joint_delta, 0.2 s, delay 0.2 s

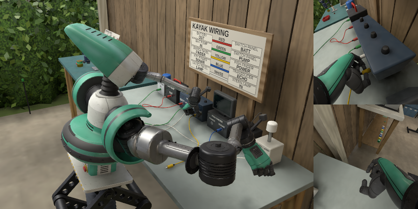R joints 121 71 -118 115 -118 86 -35, 513 -361 121, 38 19 -90, -1 -98 -20, 12, tips 17 28 106, 17 67 107, 6 43 74, -10 40 66, -21 39 60. L joints 105 28 -122 68 -107 75 -36, 658 267 29, 31 -11 -95, 0 -99 12, 2, tips 18 -34 106, 19 -58 107, 6 -46 62, -10 -44 56, -22 -42 51. Torso joints 231. Base. Camera -256 -940 805, 43 80 -42, 88 -48 -1

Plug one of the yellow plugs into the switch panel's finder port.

R498496500495501498499501t500500500i500501500m500500500r500500500l500500500 L478461510421516503480498t502486492i502516490m500500500r500499500l500500500 B500500500
